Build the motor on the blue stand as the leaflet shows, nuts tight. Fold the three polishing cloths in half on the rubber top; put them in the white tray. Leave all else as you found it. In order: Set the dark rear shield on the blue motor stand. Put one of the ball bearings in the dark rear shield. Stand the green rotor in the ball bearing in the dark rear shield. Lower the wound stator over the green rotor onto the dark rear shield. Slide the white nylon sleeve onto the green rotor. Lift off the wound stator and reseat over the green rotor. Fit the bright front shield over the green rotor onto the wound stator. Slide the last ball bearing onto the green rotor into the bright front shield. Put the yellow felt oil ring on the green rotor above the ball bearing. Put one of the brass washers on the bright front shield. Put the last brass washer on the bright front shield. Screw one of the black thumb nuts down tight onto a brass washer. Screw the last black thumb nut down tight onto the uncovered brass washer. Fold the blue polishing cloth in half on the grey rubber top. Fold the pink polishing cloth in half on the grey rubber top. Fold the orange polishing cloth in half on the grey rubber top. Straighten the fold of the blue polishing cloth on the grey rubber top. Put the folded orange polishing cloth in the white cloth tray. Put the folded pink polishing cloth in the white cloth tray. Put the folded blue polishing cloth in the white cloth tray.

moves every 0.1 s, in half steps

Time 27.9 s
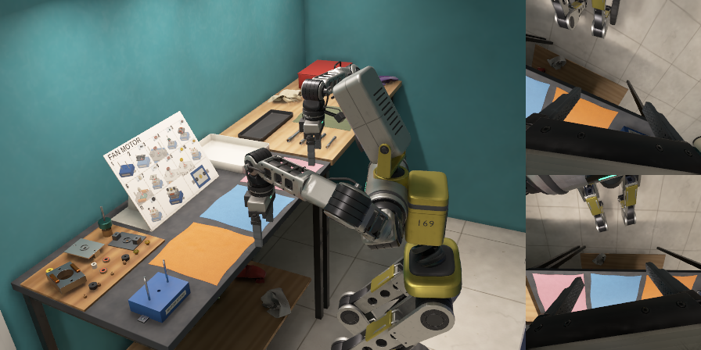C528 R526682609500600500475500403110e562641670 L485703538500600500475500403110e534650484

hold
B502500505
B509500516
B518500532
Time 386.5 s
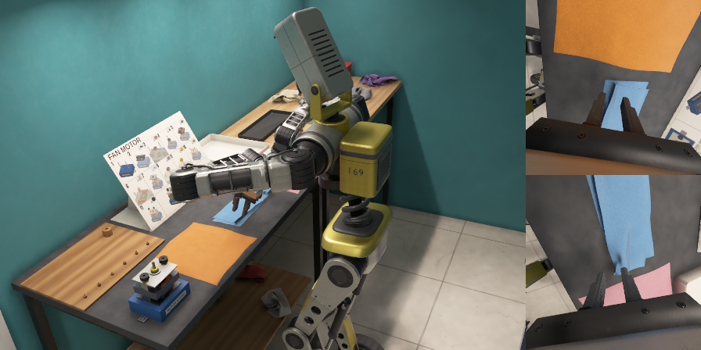C528 R490732656476596514416472547027e533680714 L462732613476596514417472548028e436666547

R489478507490500481500 L492476503490500481500e500474498
R489476507490500481500 L492476505490500481500
R490476505489500483500 L492476505489500483500
R490476505489500483500 L494476503491500483500
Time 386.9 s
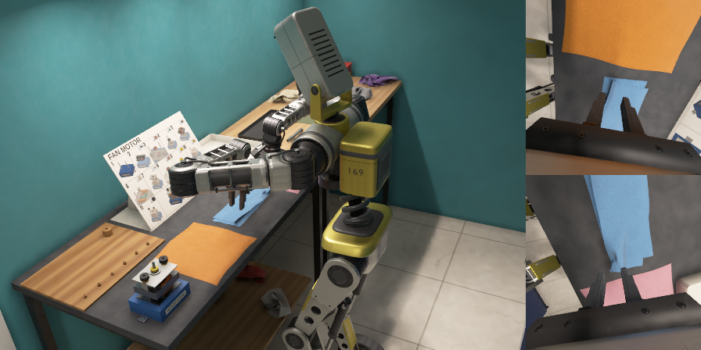C528 R487726657489599506414488549027e533676714 L460726614489599506414488549028e435662546

R492478505491500483503 L494478503491500483500
R492482505493500487500 L494482503493500487500
R494488503495500490500 L496486504495500490503
R496490502497500494500 L498492502495500494500
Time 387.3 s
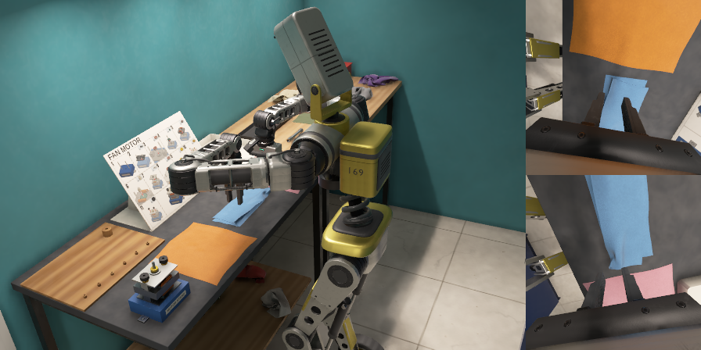C528 R486723658499600501413498549030e531674714 L459723615499600501413498550031e435660546

R498494502498500496500 L498494500496500496500
hold
hold
hold
R496506502 L496508504
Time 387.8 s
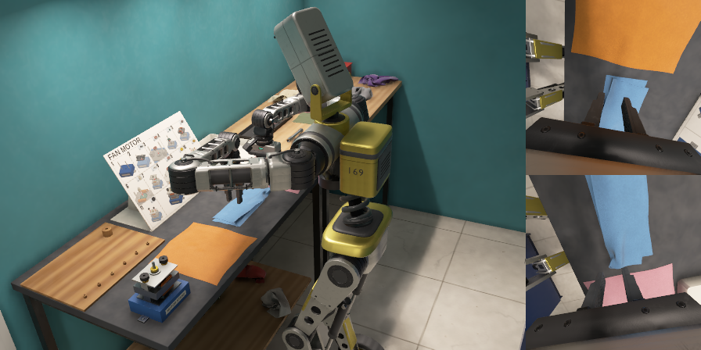C528 R486722658500600500413500549030e531674714 L459722615500600500413500550031e435660547

R492516505 L489516509
R485526509 L481524514
R481532510 L476530518
R479536510 L474534520
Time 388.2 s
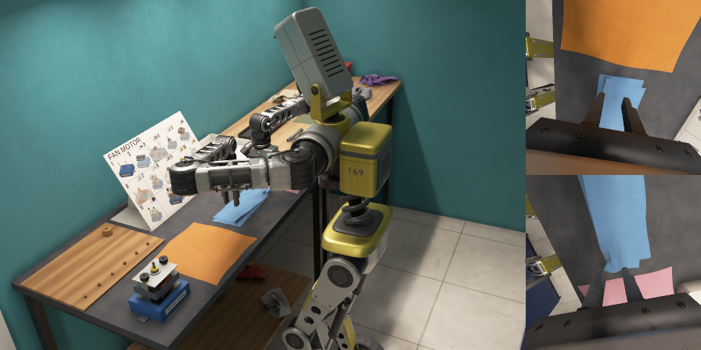C528 R483727660500600500413500549030e531676714 L455727618500600500413500550031e435662549

R479536510 L474536522
R481534510 L474534520
R483532511 L476532518
R487530509 L483530515
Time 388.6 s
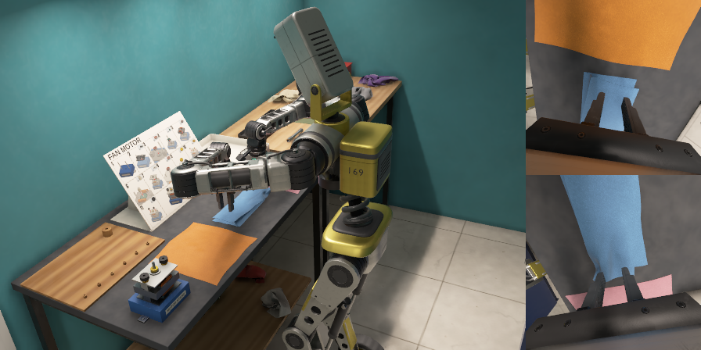C528 R479735662500600500413500549030e530679713 L450734622500600500413500550031e436667552

R492530505 L489528509
R496526502 L494526505
R498520500 L496524504
R500516500 L498520502
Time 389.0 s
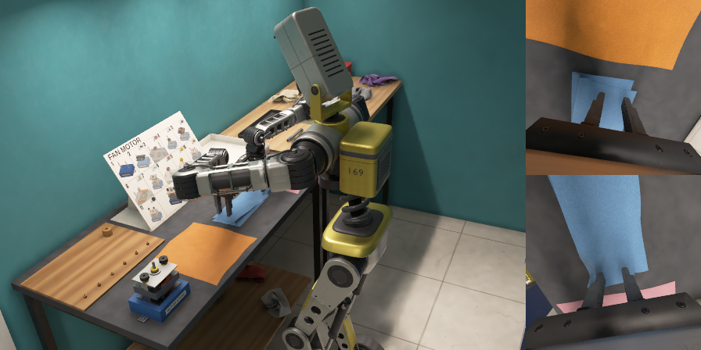C528 R477740663500600500413500549030e530681712 L448740624500600500413500550031e436670554

R502514500 L500516500e500500502
R500510500 L500510500
R500508500 L500504500
R500504500
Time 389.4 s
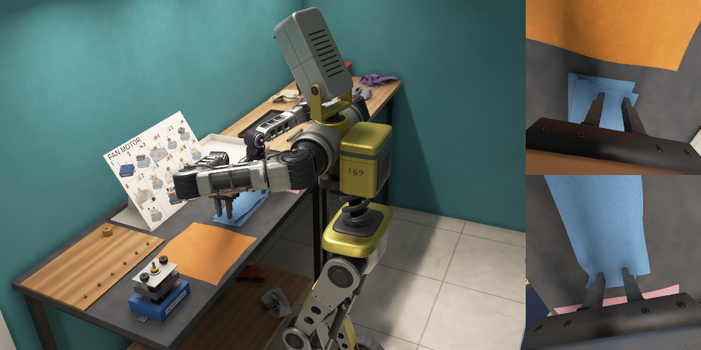C528 R477742663500600500413500549030e530682712 L448742624500600500413500550031e436670555

L500502500500500500497
hold
hold
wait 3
R496502502 L500502496
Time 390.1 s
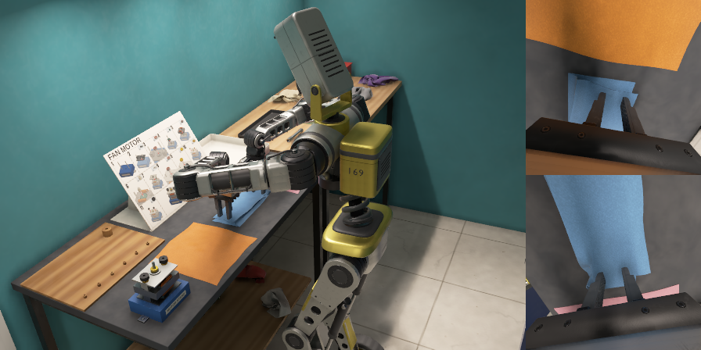C528 R477742663500600500413500549030e530682712 L448743624500600500413500550028e436670555

R492502501 L498502494500500500503
R488502499 L498502494
R488502499 L498502494
R488502501 L497502494500500500497
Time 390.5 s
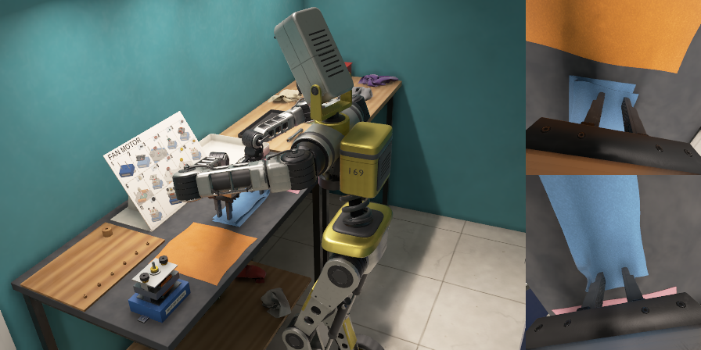C528 R476743663500600500413500549030e529683711 L448743622500600500413500549031e436670553

R486502501 L497502494
R486502499 L498502494
R488502499 L498502494
R488502499 L498502494
